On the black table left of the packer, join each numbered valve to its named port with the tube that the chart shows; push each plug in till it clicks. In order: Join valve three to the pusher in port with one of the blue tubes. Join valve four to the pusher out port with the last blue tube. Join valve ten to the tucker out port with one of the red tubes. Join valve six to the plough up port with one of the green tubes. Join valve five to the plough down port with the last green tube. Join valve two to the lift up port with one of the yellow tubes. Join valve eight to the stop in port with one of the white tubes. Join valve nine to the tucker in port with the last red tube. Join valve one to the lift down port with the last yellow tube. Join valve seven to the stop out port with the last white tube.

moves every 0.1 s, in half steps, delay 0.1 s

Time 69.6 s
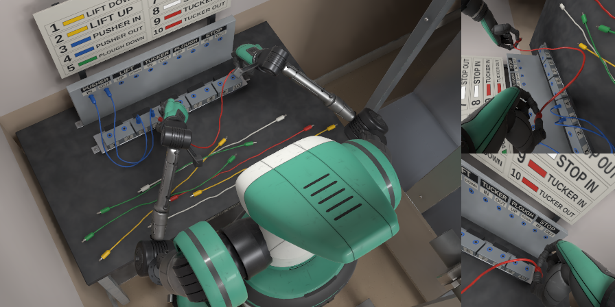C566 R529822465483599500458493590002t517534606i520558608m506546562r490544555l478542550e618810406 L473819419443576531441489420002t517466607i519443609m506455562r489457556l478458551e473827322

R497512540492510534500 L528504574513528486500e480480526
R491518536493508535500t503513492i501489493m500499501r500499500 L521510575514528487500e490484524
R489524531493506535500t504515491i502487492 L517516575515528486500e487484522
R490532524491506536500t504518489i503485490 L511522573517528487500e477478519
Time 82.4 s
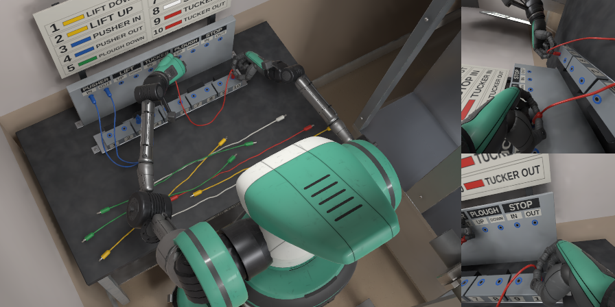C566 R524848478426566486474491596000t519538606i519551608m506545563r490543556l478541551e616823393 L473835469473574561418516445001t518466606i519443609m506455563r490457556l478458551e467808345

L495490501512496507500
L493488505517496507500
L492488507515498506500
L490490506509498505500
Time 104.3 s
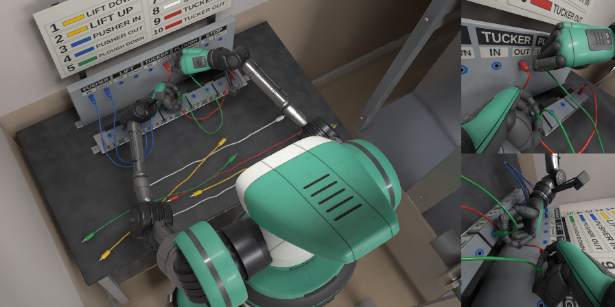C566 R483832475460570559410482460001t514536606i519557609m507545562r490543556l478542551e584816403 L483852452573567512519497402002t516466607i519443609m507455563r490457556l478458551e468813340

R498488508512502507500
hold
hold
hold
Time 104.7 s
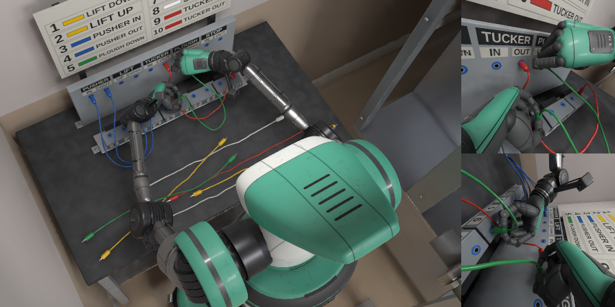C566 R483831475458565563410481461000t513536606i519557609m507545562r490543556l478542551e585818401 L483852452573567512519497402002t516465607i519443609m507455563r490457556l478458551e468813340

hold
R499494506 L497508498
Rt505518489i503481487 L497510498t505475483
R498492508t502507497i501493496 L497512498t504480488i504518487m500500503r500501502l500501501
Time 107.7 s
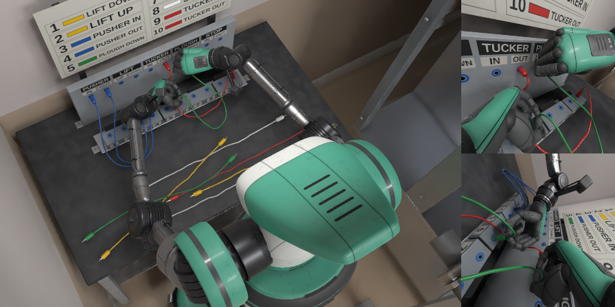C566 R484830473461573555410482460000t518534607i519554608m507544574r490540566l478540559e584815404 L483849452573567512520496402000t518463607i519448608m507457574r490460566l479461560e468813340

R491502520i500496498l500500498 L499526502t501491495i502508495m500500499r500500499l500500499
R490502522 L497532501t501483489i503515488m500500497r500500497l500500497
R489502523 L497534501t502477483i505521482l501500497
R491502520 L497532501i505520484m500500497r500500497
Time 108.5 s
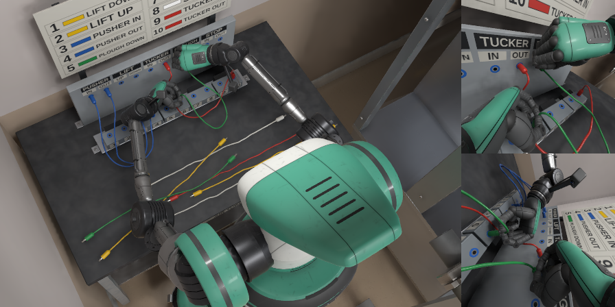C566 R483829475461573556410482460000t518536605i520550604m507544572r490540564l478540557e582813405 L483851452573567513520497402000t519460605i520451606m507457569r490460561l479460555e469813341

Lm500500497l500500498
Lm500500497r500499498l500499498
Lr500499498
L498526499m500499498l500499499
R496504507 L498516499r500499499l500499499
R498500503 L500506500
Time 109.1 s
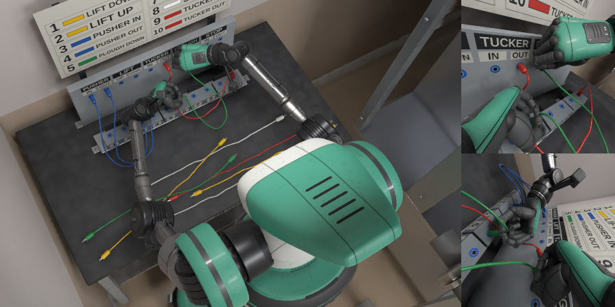C566 R483829475461573556410482460000t518536605i520549605m507544571r490541563l478540557e582813405 L483851452573567513520497402000t519460605i520451606m507456564r490460557l479460552e469813341

R499500502t500501500i499504502m500500501r500499501 L500506500t502478485i504519485r499499499l500499499
Rt500496501i498510503m499500502r500500502l500500501 Li505520484r499499499
Rt500493501i498514503l500500502 L499506497t503477484r499498499
Ri498513502m500500502r500500502
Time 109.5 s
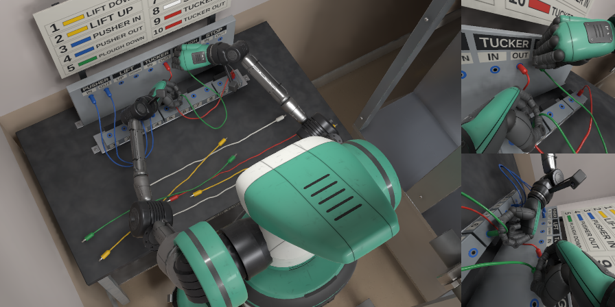C566 R483829475461573556410482460000t518536606i519552606m507544572r490540564l478540557e582814405 L483851453573568512520496402000t519460605i520451606m507455563r490459556l478458551e468813341

hold
Ri500502500m500500501
hold
R500502500
R503508495
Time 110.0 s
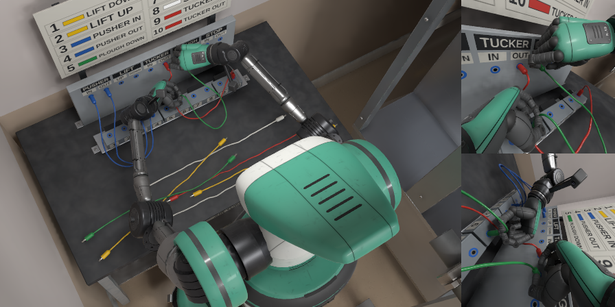C566 R483829475461573556410482460009t518530606i518564608m506544574r490540566l478540559e582813405 L483851452573567512520496402000t519460606i520451607m507455563r490457556l478458551e468813340

R507512488
R509508484
R509504484
R505502491
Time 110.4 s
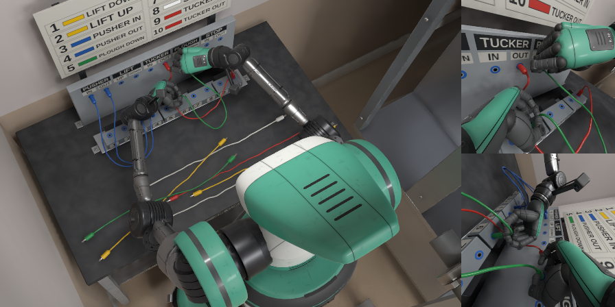C566 R484831473461573556410482460009t518530606i518564608m506544574r490540566l478540559e584815404 L483851452573567512520496402000t519460606i520451607m507455563r490457556l478458551e468813340

hold
hold
R499498502497500501500t500502500i500498500
R498498503t500504498i500496498
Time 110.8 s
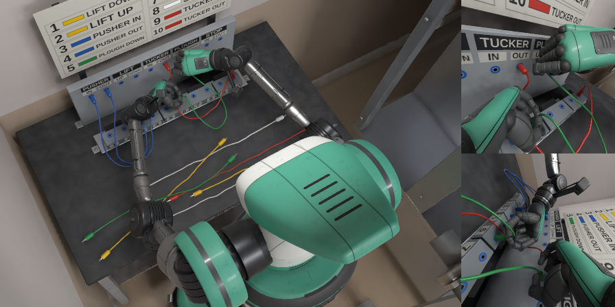C566 R485831472461573556410482460009t518530606i518564608m506544574r490540566l478540559e585816403 L483851452573567512520496402000t519460606i520451607m507455563r490457556l478458551e468813340

Rt500502500i500498500
Rt499503500i500495500
R498500499
Rt500503500i501495500
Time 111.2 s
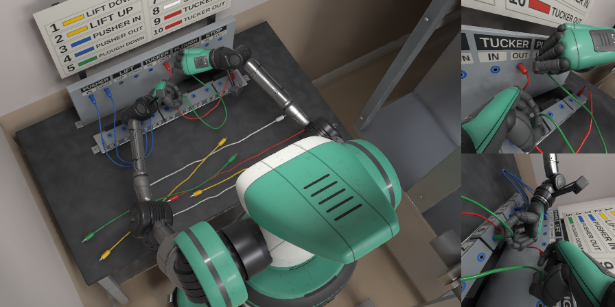C566 R485831472461574555410481460004t517533606i518560608m506544574r490540566l478540559e585816403 L483851452573567512520496402000t519460606i520451607m507455563r490457556l478458551e468813340

Ri500495500
Rt500502500i500495500
Rt500502500i500495500
Rt500503500i501495499
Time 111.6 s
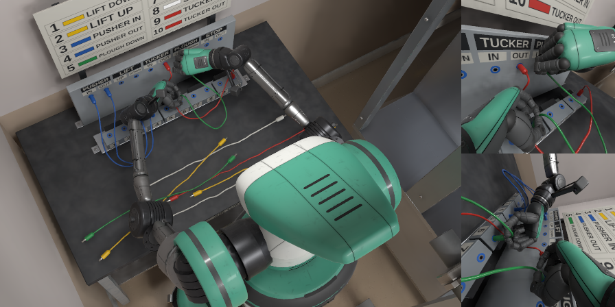C566 R484831472461574555410481460000t518536606i519555608m506544574r490540566l478540559e585816403 L483851452573567512520496402000t519460606i520451607m507455563r490457556l478458551e468813340

Rt500503500i501495499
Rt500503500i501495499
Rt500504500
R500500504t500504498i501495497
R499500506t501514492i502487490m500500498r500500498l501500499
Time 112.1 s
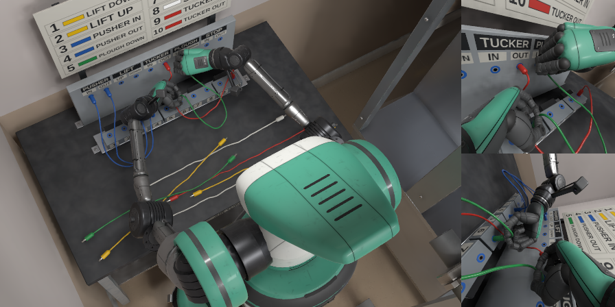C566 R484831472460574555410481460000t518538607i519552609m506544574r490540566l478540559e585816403 L483851452573567512520496402000t519460606i520451607m507455563r490457556l478458551e468813340

R496500507t503521485i505480483m500500497r500500497l501500497
R494502510t503524482i505478480m500500497
R494500515i505478481m500500497r500500497
R493500517t503523483m500500497r500500497l500500498
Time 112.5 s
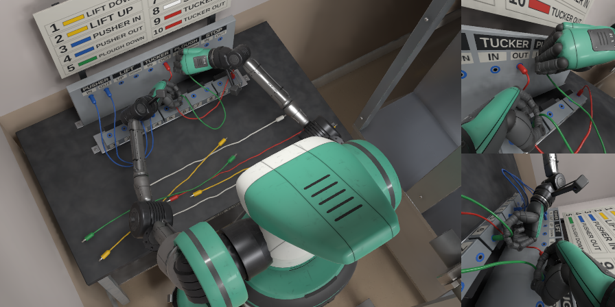C566 R484831473461574555410481460000t518539606i519551608m506544571r491540563l479540557e584815404 L483851452573567512520496402000t519460606i520451607m507455563r490457556l478458551e468813340

R491500520m500500497l500500498
R490500522m500500497r499500497l500501498
R489500523m500500497l501501498 Li505520483
R490500524502502501500m500500497r500501497l500501498
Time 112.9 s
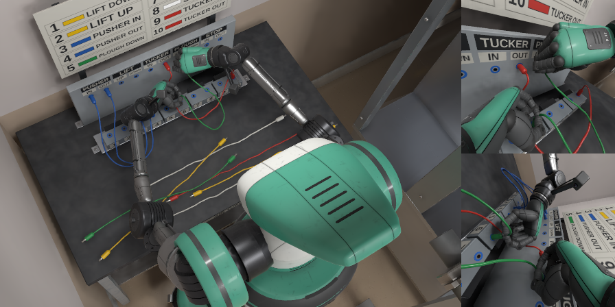C566 R483831473461574554410482460000t518539606i519551607m506544568r490540560l479540554e583814404 L483850452573568512520496402000t519460606i520451607m507455563r490457556l478458551e468813340

Ri505479483m500500497l500501498
Rr500501498
Rt503523485m500501498r499501499l500501498
hold
Rr500501499
Rr500501499
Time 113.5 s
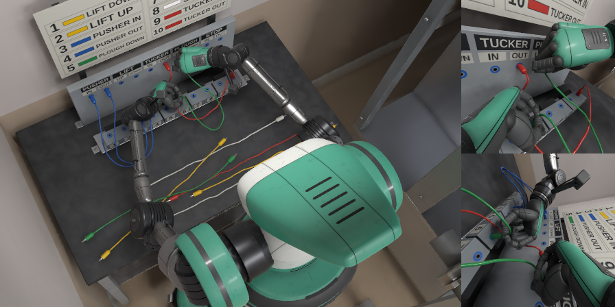C566 R483831474461574555410482460000t518538605i520551607m506545563r490542556l478542551e582814404 L483850452573568512520496402000t519460606i520451607m507455563r490457556l478458551e468813340

R490500524
R489500526
Rr500501500
Ri505479484
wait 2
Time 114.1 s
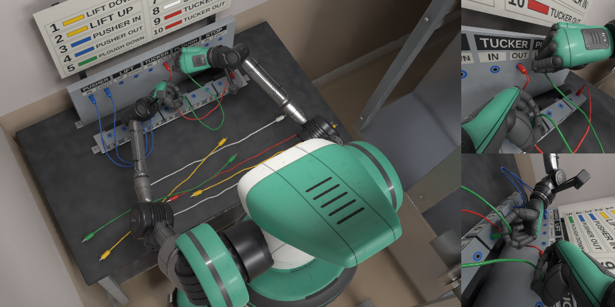C566 R483831474461574555410482460000t519538605i520551606m506545563r490543556l478542550e582814404 L483850452573568512520496402000t518460606i520451607m507455563r490457556l478458551e468813340

R495500513t502521487i504482486m500500501r500500501l500500501 L499504502t502479485i504518485r500500501l500500501
R499500502t501510495i502493495m500500502r500500503l501498502 L500498500t501490494i502506494m500500502r501502503l500500503
R500500500t499497500i499508500m500500506r500496506l501497505 L498496499t500504500i499491500m499501506r501503506l500501505
R502496501t499492502i498513501m500499506r500496506l501498508 L497494498t499510501i498486501m499501510r500502508l501502504
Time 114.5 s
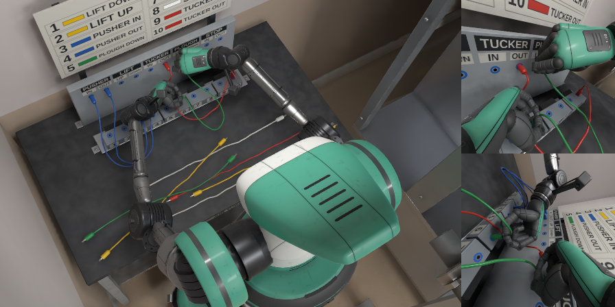C566 R483831473461573555410481461000t518538604i519552606m506545565r490542559l479540553e584815404 L483850452573568511519496402000t518460605i519449606m507456565r490459559l478459554e468814339

R502492497t499490502i498514501r500498506l500499506 Lt499513502i498485502l500501503
R506490490t499491502i499508501m500500503r500500504 Lt500511501i499488501m500500505r500500504
R514488480t500497500i500502500m500500502r500501503l500500502 Lt500503500i499493500m500500502r500500502l500500502
R518486473m500500504 L500496500t500499499
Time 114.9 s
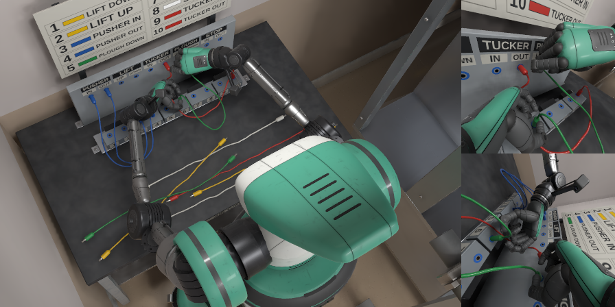C566 R485829471461573555410482461012t517528607i518565608m506544571r490540565l478539559e586816403 L483849451573568511519496402014t517473607i517432608m506457574r490460565l478460557e467814339

R522484466498504499500t500502500i500499500 L497478498l501501503
R527488462499508497500 L493456496i500501500l501500501
R527492458499514497500t500501500m500500501 L492428491t500499500l501500501
R525496457500518496500 L493408484i500502500l500501501e467486485
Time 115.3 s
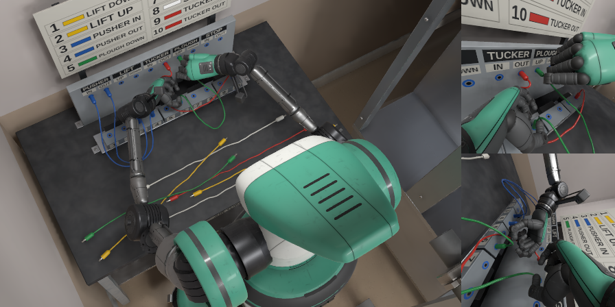C566 R490827463465574557408483466009t518530606i518564608m506544574r490540566l479539560e593821399 L482841451573567512520496402012t517471606i517432608m506457574r490460566l479460559e465813338

R522498458500520496500 L490398473i500503500l500501501e461484480
R523502460500520496500 L486400460e461488472
R523504460500518496500 L476420438i500503500
R521506459499518495500e505524464 L466446420503502499500i500502500
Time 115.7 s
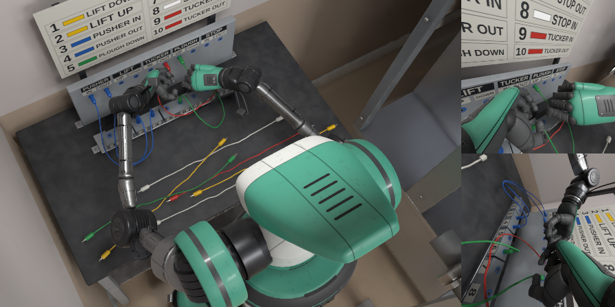C566 R495827456475575561404485478009t518530606i518564608m506544574r490540566l479539560e596824394 L479822444572568512520496402010t517470606i517434608m506457574r490460566l479461560e458811334

R519508460499520495500 L455472414511504502500
R520510461500520496500 L452492416519508507500
R522510462500520496500 L458502429529508510500
R522512462500520496500 L466506443532508512500
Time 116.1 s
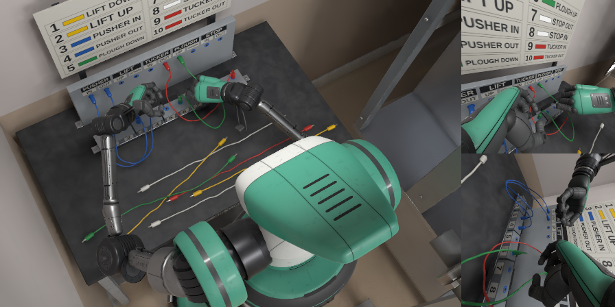C566 R500829447486576564401488492009t518530606i518564608m506544574r490540566l479539560e598829386 L470817426570569517517507402009t517470606i518436608m506457574r490460566l479461560e451813317

R522514462499520495500 L469510450534506513500
R520516461500520493500 L470510452537504512500
R519516463501520494500 L466512450537502512500
R519516463500520496500 L464514447534500513500
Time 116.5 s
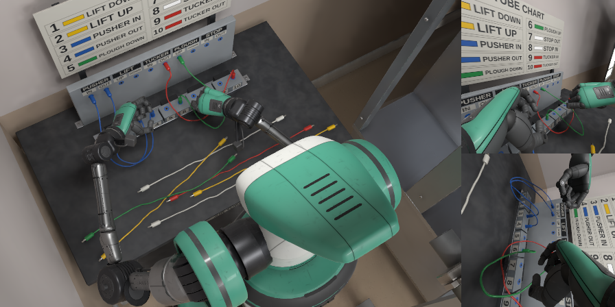C566 R506832439498576564401492507009t518530606i518564608m506544574r490540566l479539560e599833378 L463819416564569533511534407009t517470606i518436608m506457574r490460566l479461560e452818301

R521518464500520496500e510508471 L462516443533496515500
R521518464500520496500e515502486 L460516437533492515500
R521518464500520496500e511504481 L455520430529484514500
R520520465500520496500 L449524424523478516500
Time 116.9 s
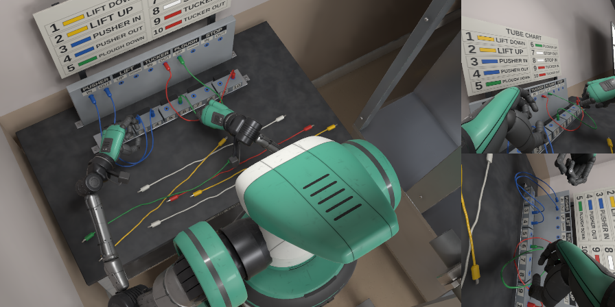C566 R511837430511576564403495524009t518530606i518564608m506544574r490540566l479539560e602835370 L453822402552564556511560421009t517470606i518436608m506457574r490460566l479461560e462824282

R518522464499520495500 L450526422511474518500
R519522463500518493500e506502482 L453526426501470519500
R518522464501518494500e511500497 L458524434493470517500
R519526467500520496500e508500491 L463522444486470515500
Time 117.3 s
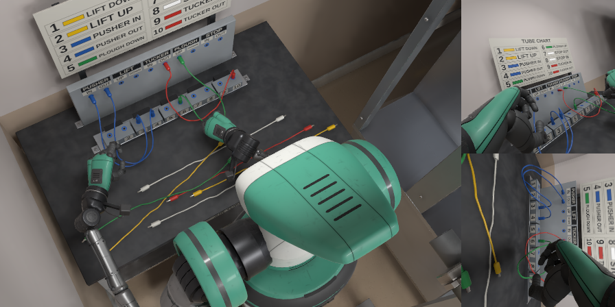C566 R515841423522576561407498536009t518530606i518564608m506544574r490540566l479539560e602836366 L443827388533567567518565426009t517470606i518436608m506457574r490460566l479461560e471825270

R518528469500520496500 L468520451480472514500
R518526469500520496500 L472516456478472515500
R516530468499520495500e500502484 L475516460477474516500e512480463
R515532470499518495500e502502489 L477514464477476516500
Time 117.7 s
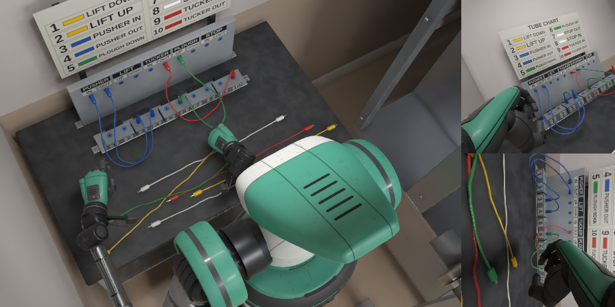C566 R520847416533575557413500549009t518530606i518564608m506544574r490540566l479539560e604836362 L436831377511579561527557422009t517470606i518436608m506457574r490460566l479461560e475819257

R517536475500514496500 L480514467475476515500
R513538478499510497500 L480514470473476514500
R510536483 L482514471473478514500
R507532488 L482512471472478516500
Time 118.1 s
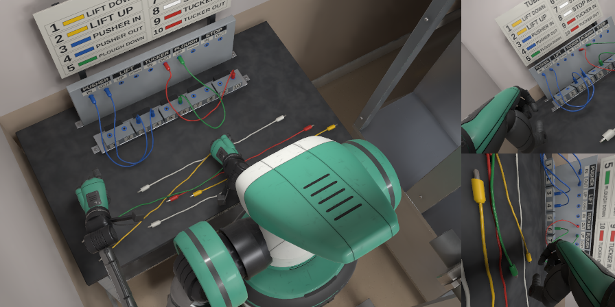C566 R523855411540575553418503557009t518530606i518564608m506544574r490540566l479539560e605836359 L430835370492589545535545418009t517470606i518436608m506457574r490460566l479461560e480819254

R504528493 L484512472469480517500
R501524498 L483514474470480515500
R500514500 L485514475472480516500
L486514476471480518500
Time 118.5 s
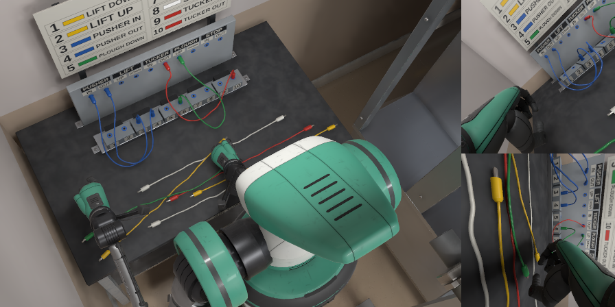C566 R524861409540575553418503557009t518530606i518564608m506544574r490540566l479539560e607836357 L426838363476594523544532416009t517470606i518436608m506457574r490460566l479461560e483822257

L488514477469482517500
R500500500 L488516477468482516500
L487516479469484517500
L487518479469484517500
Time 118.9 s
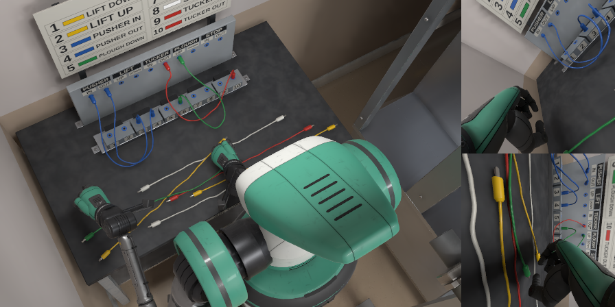C566 R524861409540575553418503557009t518530606i518564608m506544574r490540566l479539560e607836357 L422842356461592495553518417009t517470606i518436608m506457574r490460566l479461560e482825262

L489518480469484517500
R500500500 L491520479469484517500
L490524478469486517500
L488534472470486515500
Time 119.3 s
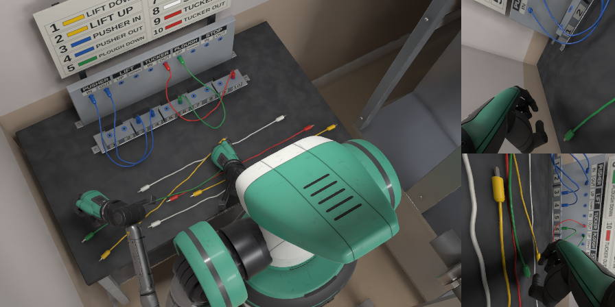C566 R524861409540575553418503557009t518530606i518564608m506544574r490540566l479539560e607836357 L419846350452582470562507421009t517470606i518436608m506457574r490460566l479461560e480826266

R500500500 L488550465475488511500
L491566464482492508500e506494482
L495566474
R500500500 L500552484
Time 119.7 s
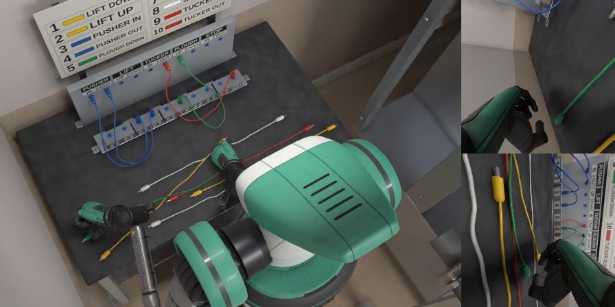C566 R523861409540575553418503557009t518530606i518564608m506544574r490540566l479539560e607836357 L417857343450574456566500425009t517470606i518436608m506457574r490460566l479461560e480826265

L502530492500500500500
hold
hold
hold
R503512499503490502500 L499514502
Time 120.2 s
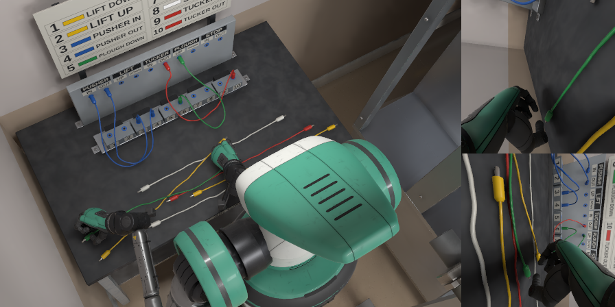C566 R524862410540575553418503557009t518530606i518564608m506544574r490540566l479539560e607836357 L417862342450574456566500425009t517470606i518436608m506457574r490460566l479461560e482826263

R506524497504482505500 L499526502500502500500
R505526499502486504500 L500526500
R499520502 L501522498
R493516505 L500516500
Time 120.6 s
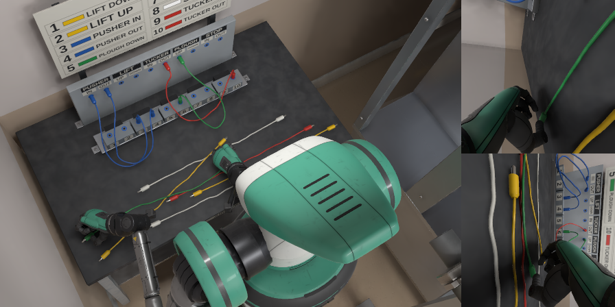C566 R524866410534574558413500550009t518530606i518564608m506544574r490540566l479539560e613835358 L417867342449574456566500425009t517470606i518436608m506457574r490460566l479461560e483826263

R487510506 L500510500
R487506506 L499506502
R490504506 L500504500
R494504503
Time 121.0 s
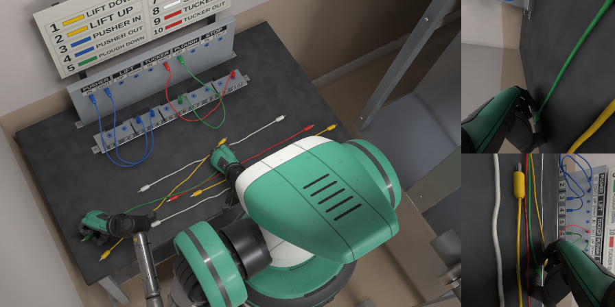C566 R522868411534574558413500550009t518530606i518564608m506544574r490540566l479539560e611835359 L417869342449574456566500425009t517470606i518436608m506457574r490460566l479461560e483826263

L500504500
hold
Rt500502500i500498501 Lt501498500i501503500
R500502500500500500500t500504500i500496501 Lt501496500i501505500
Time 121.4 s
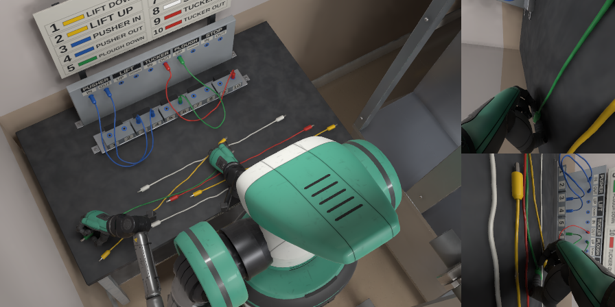C566 R521868411533574558413500550009t517530606i518564607m506544574r490540566l479539560e610836359 L417869342449574456566501425009t517470606i518436608m506457574r490460566l479461560e483826263

Rt500504500
Rt501504500i501495500 Lt500497500i500505500
Ri501495500 Li500505500
Rt500502500i500495500 Lt500498500
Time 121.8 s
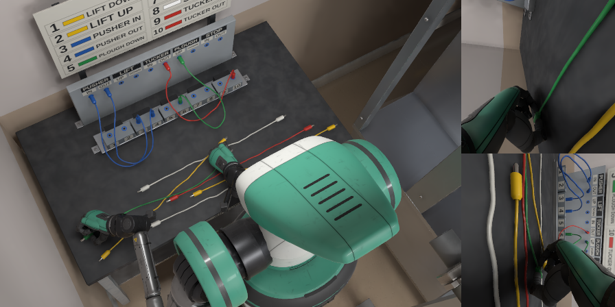C566 R521868411533574558413499550004t517533606i518560608m506544574r490540566l479539560e610836359 L417869342449574456566501425004t517467606i518440607m506457574r490460566l479461560e483826263

Rt501506496i501493496m500500499r500500499l500500499 Lt501499499i501503499
Rt502515490i503486490m500500497r500500497l501500497 Lt502489494i502511494m500500498r500499498l500500498
Rt503522485i505480485 Lt503481488i504518487m500500497r500500497l501500497
Rm500500497r500500497 Lt503479487i505520486m500500497
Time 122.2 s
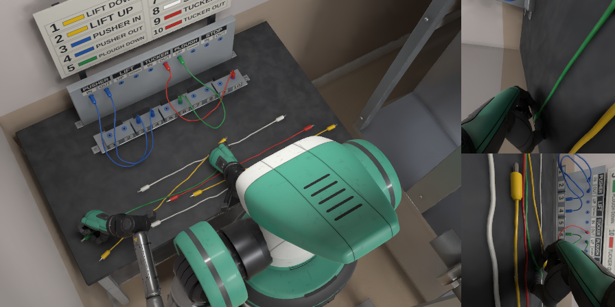C566 R521868411533574558413499550002t517534606i518558607m506544573r490540565l479539559e610836359 L417869342449574456566501425001t518465606i518441607m506457573r490460566l479461559e483826263

Rt503523485i504479486m500500497r500500497l501500497 L503502499t503478486i505522485m500500497r500500497l501499497
R498496499m500500497 L504496500m500500497r500500497
R497488498i505478485m500500497r500500497 L504488500m500500497l500500498
R497478498t503522485i504480486m500500497r500500497l500500498 L505478503t503479486i505520485m500500497r500500497l500500498
